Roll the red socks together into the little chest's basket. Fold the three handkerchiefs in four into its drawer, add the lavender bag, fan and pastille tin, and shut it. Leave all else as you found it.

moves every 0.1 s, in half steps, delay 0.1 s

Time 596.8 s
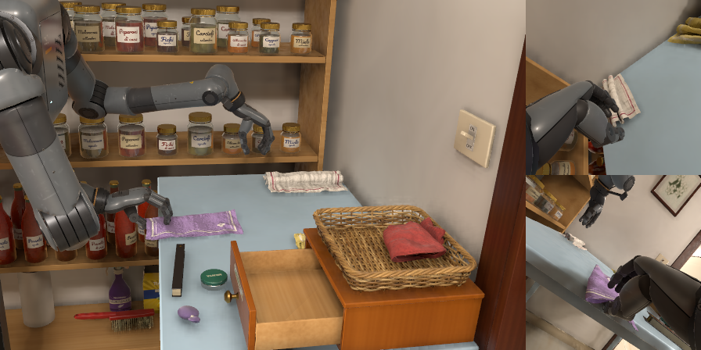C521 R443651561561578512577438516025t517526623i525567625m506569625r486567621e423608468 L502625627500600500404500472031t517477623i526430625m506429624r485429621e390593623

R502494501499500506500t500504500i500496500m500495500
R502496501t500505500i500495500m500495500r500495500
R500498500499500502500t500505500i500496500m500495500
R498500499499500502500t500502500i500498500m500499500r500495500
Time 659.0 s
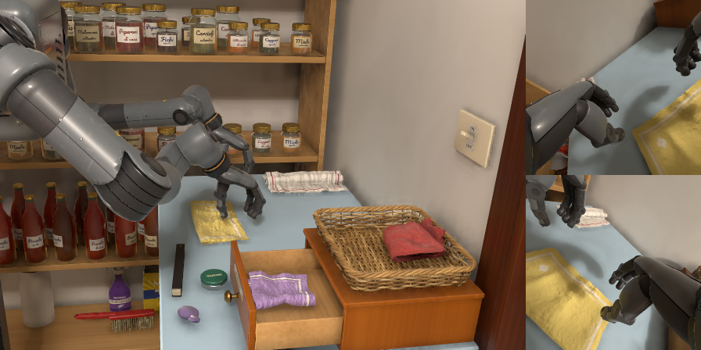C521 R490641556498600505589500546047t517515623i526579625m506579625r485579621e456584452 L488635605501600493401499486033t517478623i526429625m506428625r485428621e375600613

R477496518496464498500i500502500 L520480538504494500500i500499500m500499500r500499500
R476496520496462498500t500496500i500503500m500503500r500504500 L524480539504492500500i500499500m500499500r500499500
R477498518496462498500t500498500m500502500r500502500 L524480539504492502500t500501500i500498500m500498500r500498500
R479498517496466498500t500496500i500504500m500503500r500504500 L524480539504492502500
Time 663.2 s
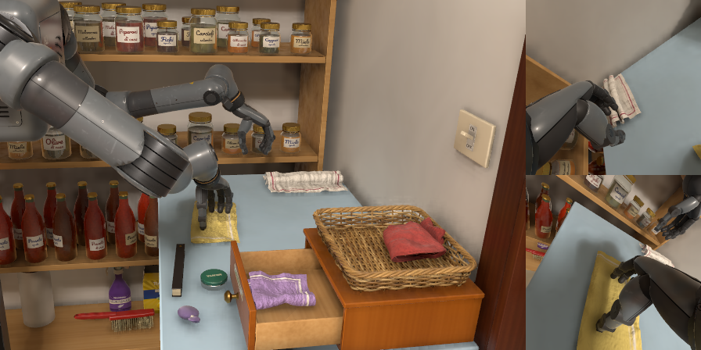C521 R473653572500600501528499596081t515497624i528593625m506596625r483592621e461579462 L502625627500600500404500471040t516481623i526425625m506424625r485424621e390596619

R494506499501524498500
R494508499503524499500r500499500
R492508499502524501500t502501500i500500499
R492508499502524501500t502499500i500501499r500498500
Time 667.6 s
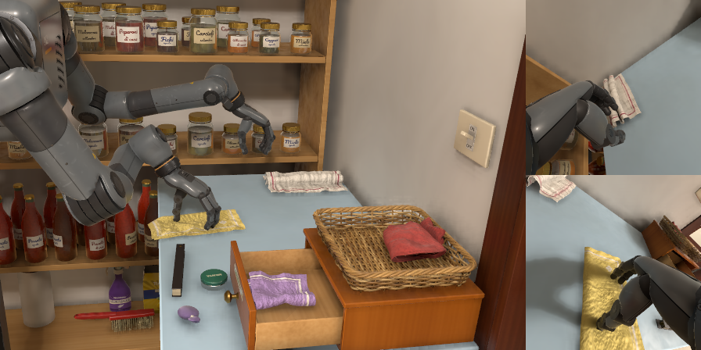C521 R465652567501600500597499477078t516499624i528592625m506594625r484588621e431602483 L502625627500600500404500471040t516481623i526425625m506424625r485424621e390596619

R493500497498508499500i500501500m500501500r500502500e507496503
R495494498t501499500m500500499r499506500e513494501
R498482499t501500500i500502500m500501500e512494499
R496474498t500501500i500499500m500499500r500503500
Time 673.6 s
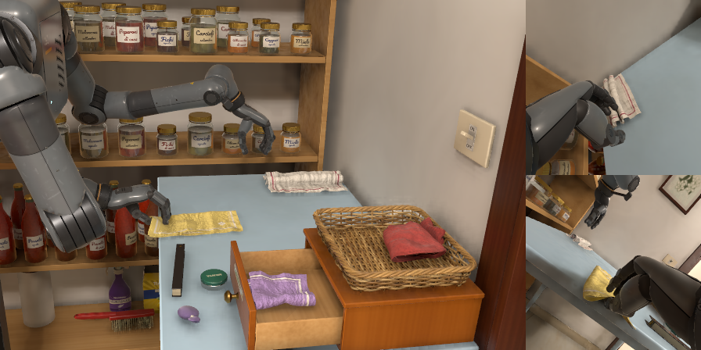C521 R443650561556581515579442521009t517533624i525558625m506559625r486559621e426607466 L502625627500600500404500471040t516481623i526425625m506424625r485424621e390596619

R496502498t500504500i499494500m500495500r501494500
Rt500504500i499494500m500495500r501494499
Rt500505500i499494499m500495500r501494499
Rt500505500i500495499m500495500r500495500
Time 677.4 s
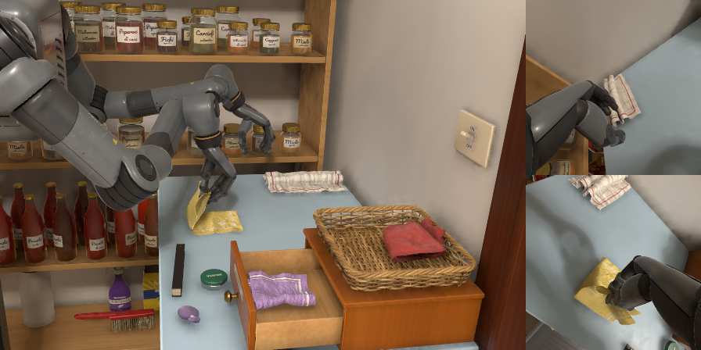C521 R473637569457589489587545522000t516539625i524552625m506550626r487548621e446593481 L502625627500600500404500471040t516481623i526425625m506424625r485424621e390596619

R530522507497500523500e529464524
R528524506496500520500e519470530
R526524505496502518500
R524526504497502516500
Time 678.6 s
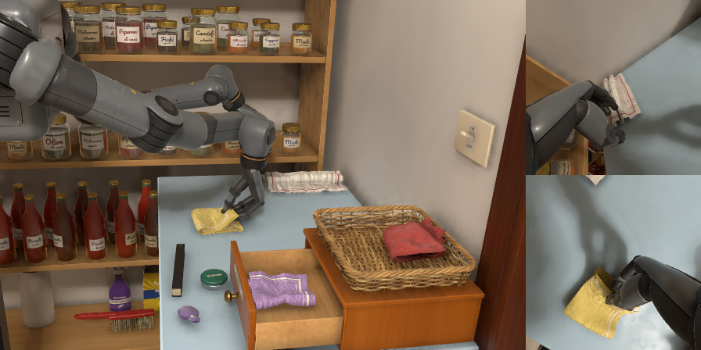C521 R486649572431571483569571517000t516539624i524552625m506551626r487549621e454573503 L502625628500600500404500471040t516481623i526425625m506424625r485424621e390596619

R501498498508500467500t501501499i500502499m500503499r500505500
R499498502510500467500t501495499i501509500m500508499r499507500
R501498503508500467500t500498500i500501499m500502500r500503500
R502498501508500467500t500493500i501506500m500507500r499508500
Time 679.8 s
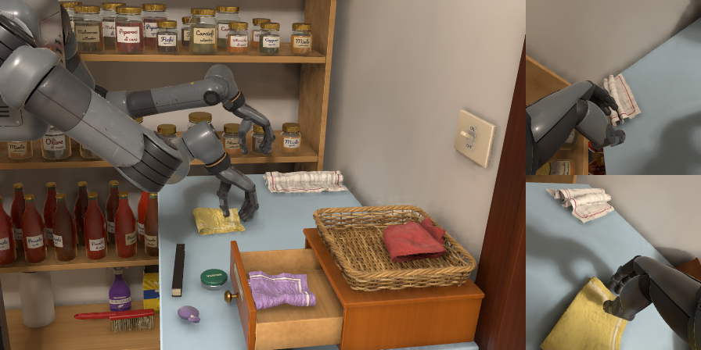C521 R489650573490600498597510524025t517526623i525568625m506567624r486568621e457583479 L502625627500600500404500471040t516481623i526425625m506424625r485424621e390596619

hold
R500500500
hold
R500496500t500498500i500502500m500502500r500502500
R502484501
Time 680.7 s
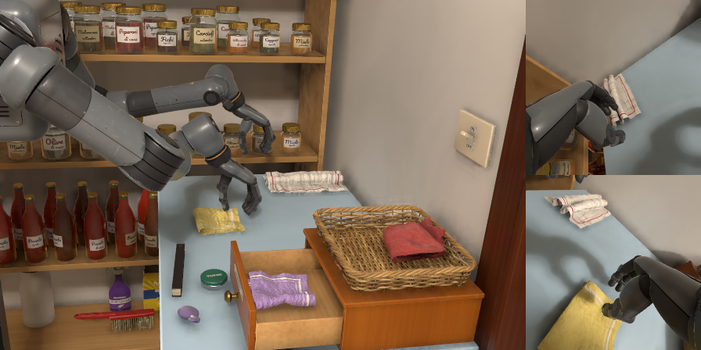C521 R490645573491600498597509524035t517521623i526573625m506573624r485573621e458582478 L502625627500600500404500471040t516481623i526425625m506424625r485424621e390596619

R462494492500502500500t500497500e499504487
R439500484t500496500i500503500m500503500r500503500e494512480
R426500480500504500500e488518477
R429500482t500496500i500503500m500503500r500504500e487518481
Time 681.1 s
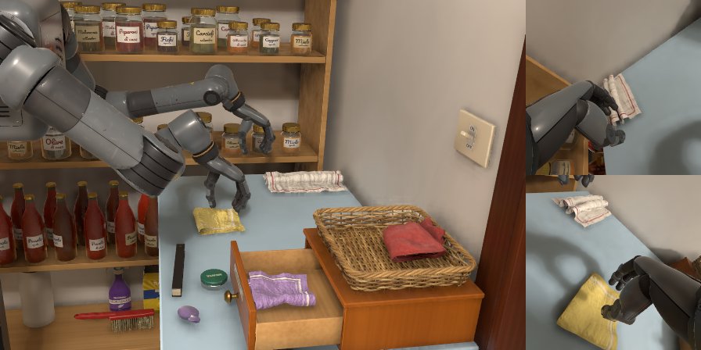C521 R480643571492600498597509523042t517518623i526576625m506576624r485576621e457583475 L502625627500600500404500471040t516481623i526425625m506424625r485424621e390596619

R443502486e489514486
R465508491m500502500
R480518496i500501500
R490528498
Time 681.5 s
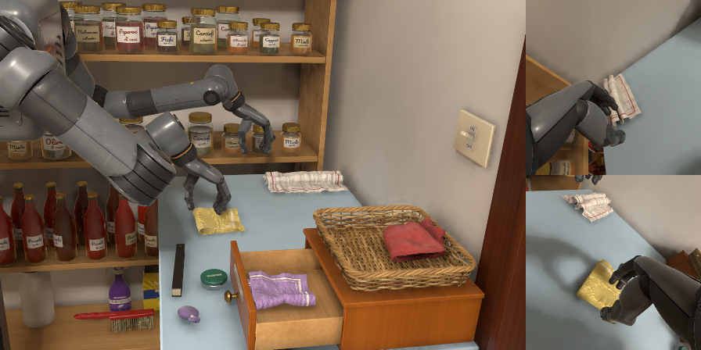C521 R470644568492600498597509521047t517515623i526578625m506579624r485579621e455586472 L502625627500600500404500471040t516481623i526425625m506424625r485424621e390596619

R492534499
R494532499
R494524499
R496512498
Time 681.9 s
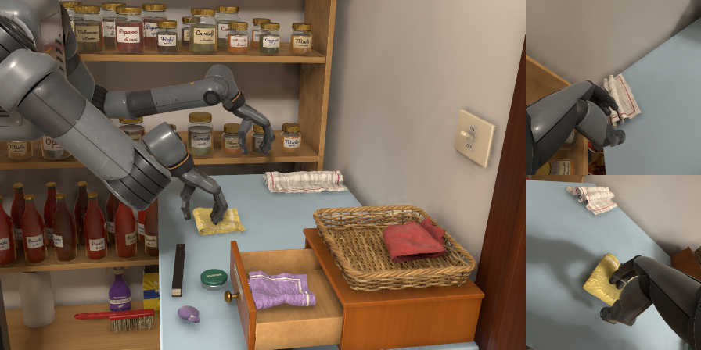C521 R468651568491600498597509521048t517514623i526579625m506579625r485579621e453589473 L502625627500600500404500471040t516481623i526425625m506424625r485424621e390596619

R496504498
R492502499
R484502497
R474502495500500500500
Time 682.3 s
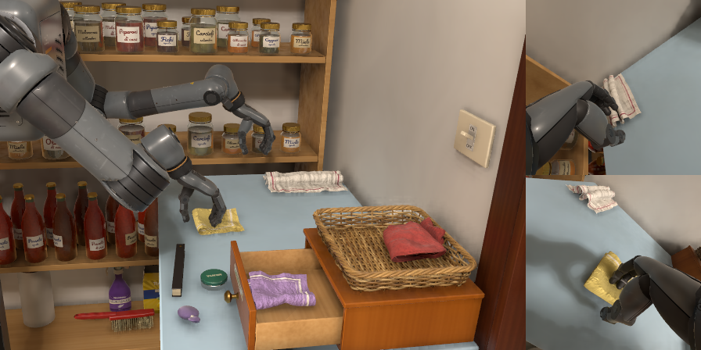C521 R467652567492600498597509521048t517514623i526579625m506579624r485579621e452589472 L502625627500600500404500471040t516481623i526425625m506424625r485424621e390596619

R467502492e495506496
R460502491501502498500e495506496
R456502491
R454502490
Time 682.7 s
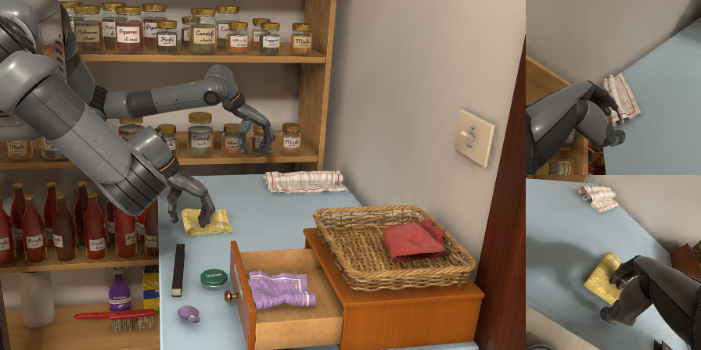C521 R459652566493600499598507521048t517514623i526579625m506579624r485579621e451591471 L502625627500600500404500471040t516481623i526425625m506424625r485424621e390596619

R454504490499500497500i500499500
R459504493499502497500
R464504493500502496500
R468506494502500490500m500499500
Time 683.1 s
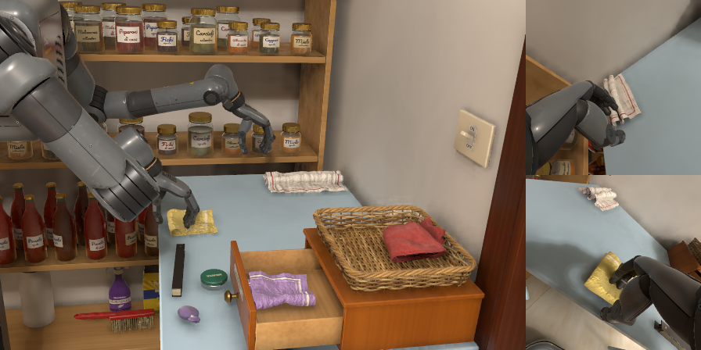C521 R451652564495600499598506520048t517514623i526579625m506579624r485579621e448593471 L502625627500600500404500471040t516481623i526425625m506424625r485424621e390596619

R470510493504500482500e491506505
R473512492505500474500e491506511
R476514494505500469500e487508514
R486510498503500479500
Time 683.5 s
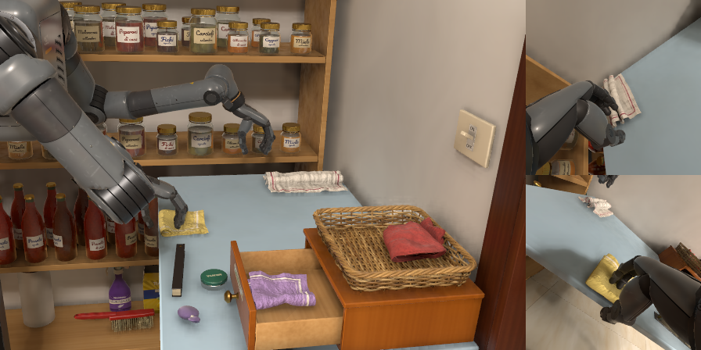C521 R445653563511599502597489520048t517514623i526579625m506579624r485579621e446595472 L502625627500600500404500471040t516481623i526425625m506424625r485424621e390596619

hold
Ri500499500
hold
R498504499501500498500m500499501
R490508498503500488500
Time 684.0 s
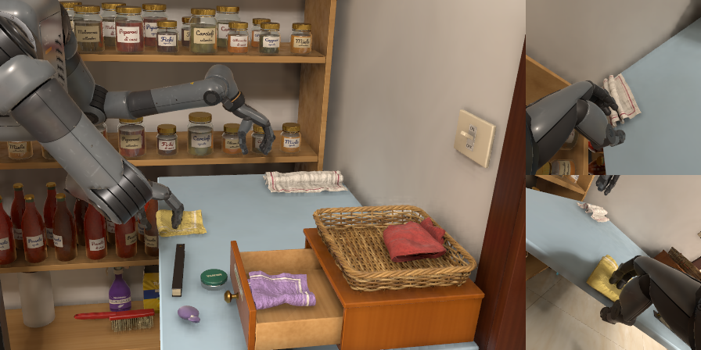C521 R444654563518598503597482519048t517514623i526579625m506579624r485579621e444596473 L502625627500600500404500471040t516481623i526425625m506424625r485424621e390596619

R483512495505500478500
R480514496506500472500m500497500
R482514496506500472500t500501500i500499500m500498499r500498500
R484512497505500474500i500499500m500496499r500499500
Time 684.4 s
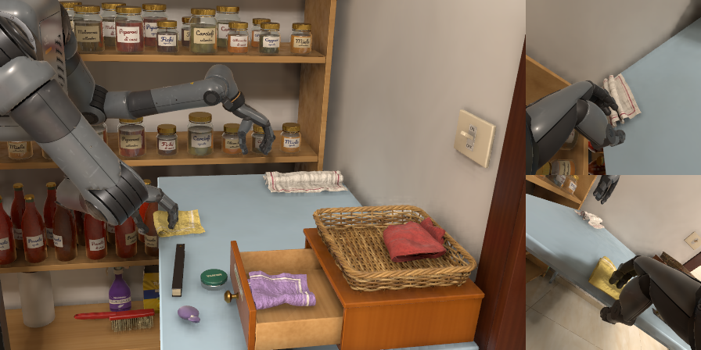C521 R442655562532595506593468518049t517514623i526579625m506581625r485579621e441598475 L502625627500600500404500471040t516481623i526425625m506424625r485424621e390596619

R488512497505500474500i500499500m500498499r500499500e467520505
R491510496504500476500t500504500i500498500r500495500e460524497
R491510496503500477500t500501500i500499500m500498500r500499500e462522496
R495508498503498484500t500502500i500498500m500499500r500496500e471514496
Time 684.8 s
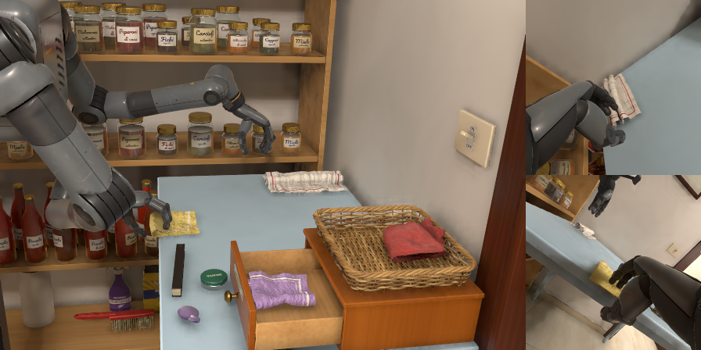C521 R439656562550586510585450517047t517516623i526578625m506580624r485577621e435601477 L502625627500600500404500471040t516481623i526425625m506424625r485424621e390596619

R498504499501498492500t501506500i500495500m500498500r500497500e481510494
R502500501t500502500i500496500m500495500r500499500
R504498500t500503500i500498500m500499500r500498500e491506491
R508496501i500498500m500498500e490506489
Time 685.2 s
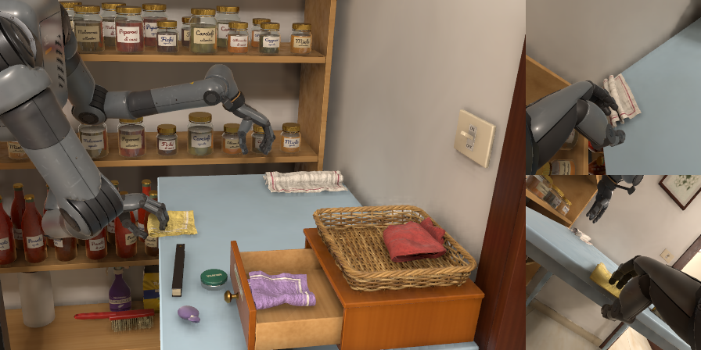C521 R439657562556582511580443516041t517520623i526577625m506578624r485574621e430604476 L502625627500600500404500471040t516481623i526425625m506424625r485424621e390596619

R508494501t500503500i500495500m500495500r500496500e493504490
R510494502t500503500e494504493
R513496501t500503500i499495500m500495500r500496500e494504493
R513498501t500503500i500495500m500495500
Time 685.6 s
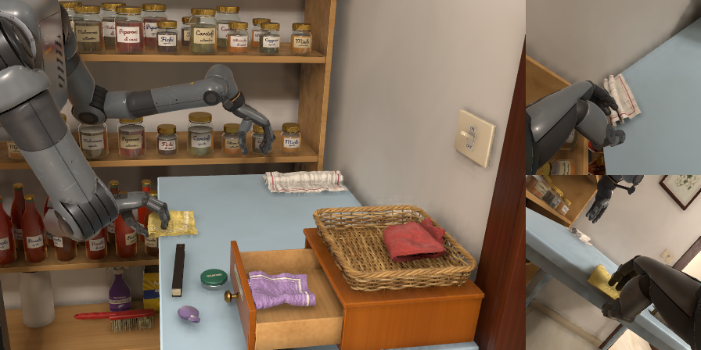C521 R440656562556582511580443516034t517522623i526573625m506573625r485571621e429605474 L502625627500600500404500471040t516481623i526425625m506424625r485424621e390596619

R510496502t500503500i499495500m500495500r500495500
R508496501t500503500i500495500m500495500
R504496500t500503500i499494500m500495500r500495500
R500492500t500503500m500495500
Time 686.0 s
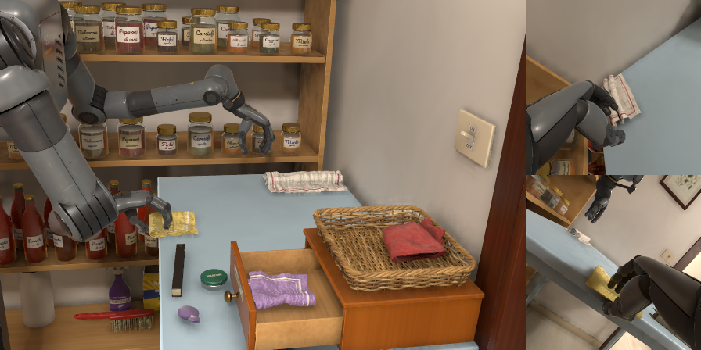C521 R443655563556582511580443516026t517525623i525567625m506568625r486566621e429605474 L502625627500600500404500471040t516481623i526425625m506424625r485424621e390596619

R498490499t500504500i500495500m500495500r500496500e492504494
R498490499t500504500m500495500
R500490500t500504500i500496500m500495500r500495500
R502490501t500504500
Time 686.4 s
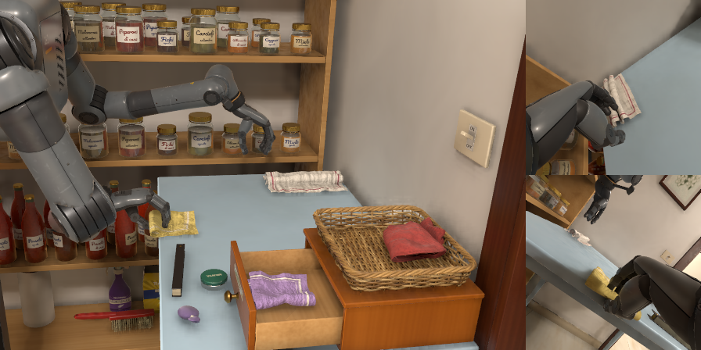C521 R443653563556582511581443516016t517529623i525561625m506562625r486562621e428605472 L502625627500600500404500471040t516481623i526425625m506424625r485424621e390596619

R502492501t500504500i500495500m500495500r500495500
R500492500t500504500i499494500m500495500r501494500
R500494500t500504500i499494500m500495500r501494500
Rt500504500i499493499m500495500r501494499
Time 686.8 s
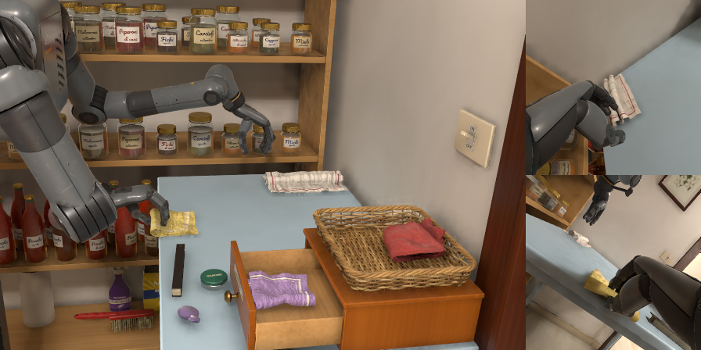C521 R443651563556582511581443516006t517533623i524556625m506556625r487556621e429605472 L502625627500600500404500471040t516481623i526425625m506424625r485424621e390596619

Rt500504500i499493499m500495500r501494499
Rt500505500m500494500
Rt500506500
Rt500506499m500497499
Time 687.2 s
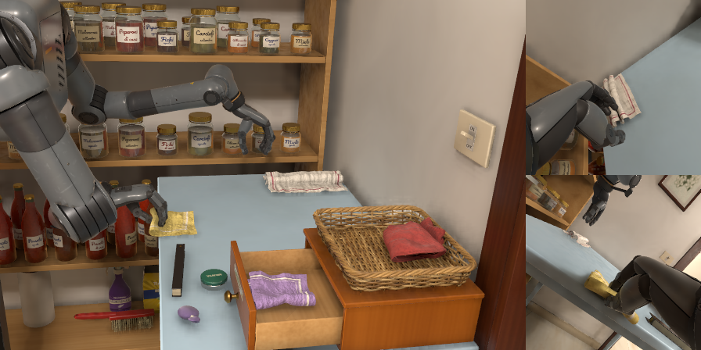C521 R443651563556582511580443516000t517535624i524551625m506551626r487549621e429605472 L502625627500600500404500471040t516481623i526425625m506424625r485424621e390596619

Rt501512496i499492497m500495497
R500500500t502517494i499489496m500493496
Rt502518494
hold
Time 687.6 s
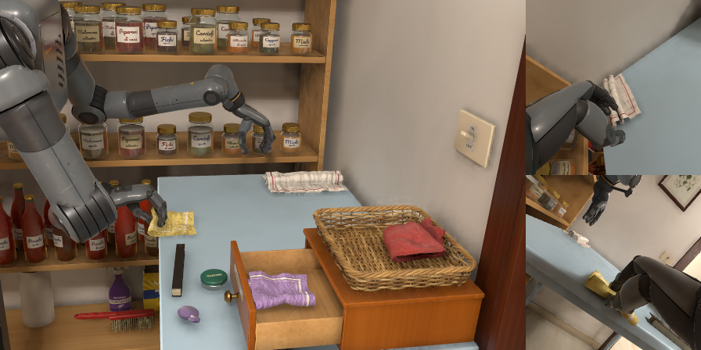C521 R443651563556582511580443516000t517535624i524551625m506551626r487548621e429605472 L502625627500600500404500471040t516481623i526425625m506424625r485424621e390596619

Ri499489496
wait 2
R503486499e495504491
R506470501499500502500e492506483
R512458499498498504500e502500481
R514448498500496504500e516494483
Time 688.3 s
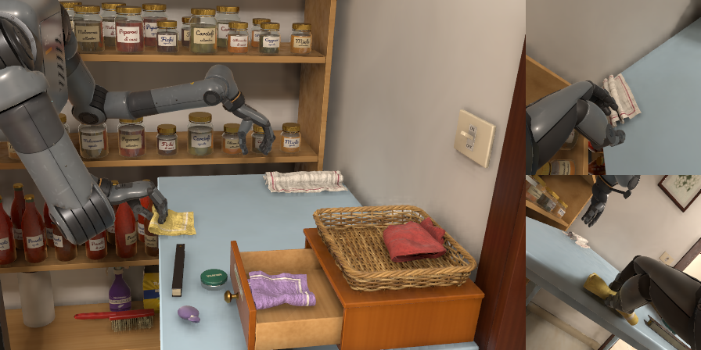C521 R444648563555582511581443517000t517535625i524551625m506551626r487548621e428606471 L502625627500600500404500471040t516481623i526425625m506424625r485424621e390596619

R518442499499496506500e524490485
R522440499499496508500
R525442498497494507500
R524446495498492505500
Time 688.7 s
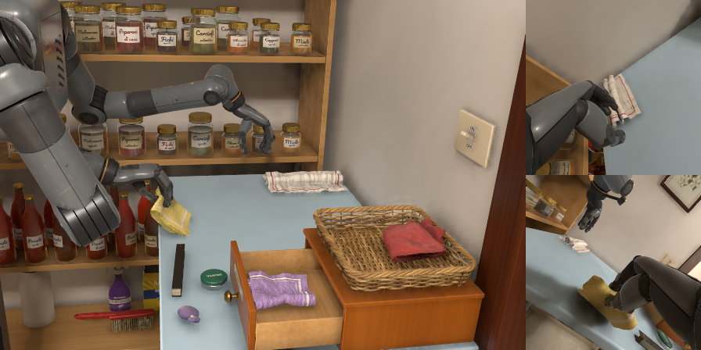C521 R447636562551585512583448520000t517535625i524551625m506551626r487548621e432604467 L502625627500600500404500471040t516481623i526425625m506424625r485424621e390596619

R531448490498488504500
R537448481498482505500e545470459
R545446472498478505500
R550446466497474507500
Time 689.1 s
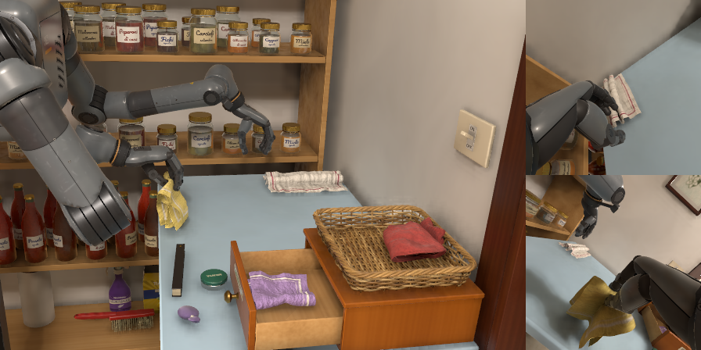C521 R454625560546588515583452529000t517535625i524551625m506551626r487548621e439599460 L502625627500600500404500471040t516481623i526425625m506424625r485424621e390596619

R555450459495470506500
R557452455495468506500
R558458454497468507500e536414404
R561464453496468509500
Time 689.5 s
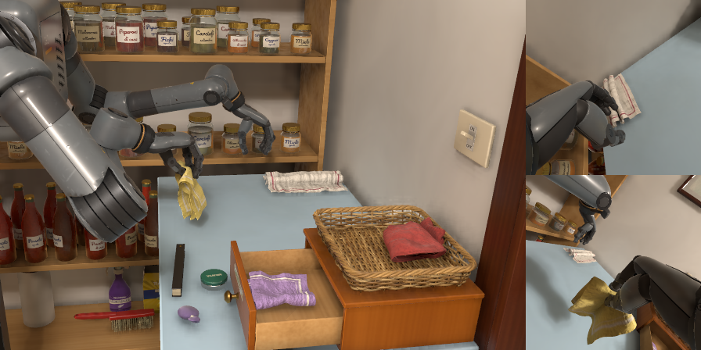C521 R465614552537590521577457548000t517535625i524551625m506551626r487548621e449587442 L502625627500600500404500471040t516481623i526425625m506424625r485424621e390596619

R559472452497468507500
R557480451498468505500
R559486447498466504500
R561488442497464501500
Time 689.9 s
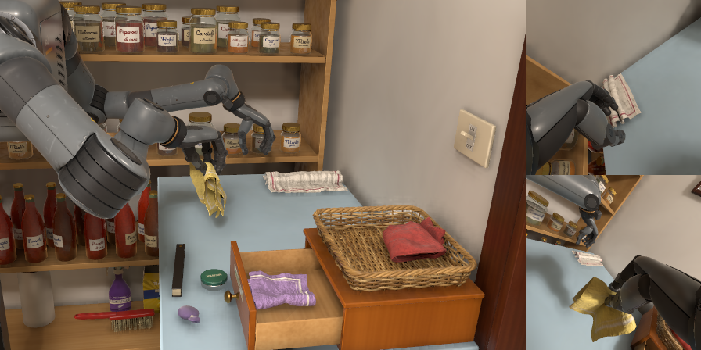C521 R477608542526593526565463566000t517535625i524550625m506551626r487548621e452567423 L502625627500600500404500471040t516481623i526425625m506424625r485424621e390596619

R563488436497462501500
R564490434499462502500
R563490436499462502500
R561490437500462500500
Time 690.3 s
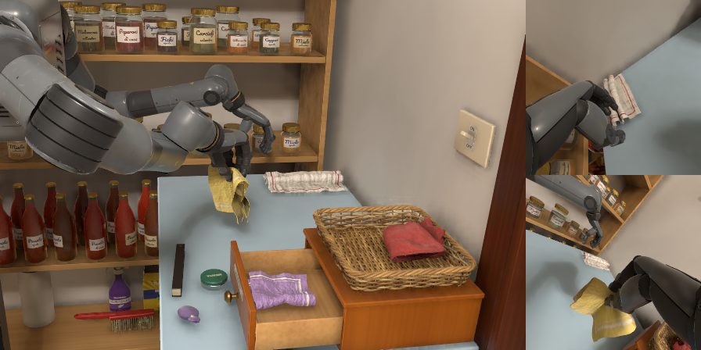C521 R490606529517594531544465582000t517535625i524550625m506550626r487548621e448547411 L502625627500600500404500471040t516481623i526425625m506424625r485424621e390596619

R558490438500464500500e517400516
R552492442499466502500
R544496445497470503500
R535500450497472501500
